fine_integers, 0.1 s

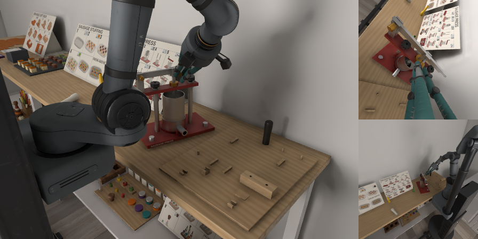R 475 7 242, 21 67 -71, 21 67 71, 17. Base. Camera -152 -612 546, 62 62 -47, 71 -71 0
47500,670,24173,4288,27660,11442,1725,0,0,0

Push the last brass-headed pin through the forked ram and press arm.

47633,1089,24165,4272,27655,11438,26,0,9,0
